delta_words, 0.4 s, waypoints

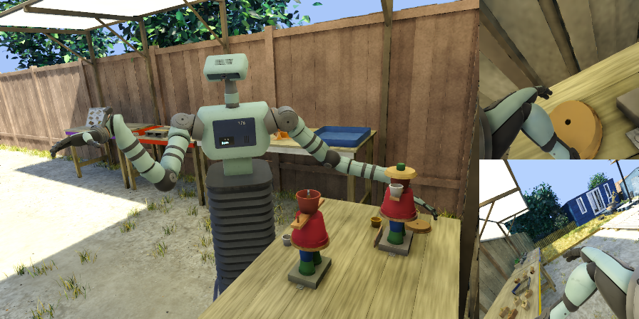R -498 188 889, 27 26 -93, -96 0 -28, 81, tips 13 -22 96, 18 100 98, 4 101 98. L 712 691 1232, -13 95 -28, -91 -1 42, 81, tips 13 30 91, 17 -109 91, 4 -109 92. Base. Camera 728, -2 28 96, 100 8 0

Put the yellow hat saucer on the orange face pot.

R right 0 tipaway 0t500500500m500500500 L left 1 down 27 near 4 ccw 1 tipright 1t500500500i500500501m500500500 B500500500
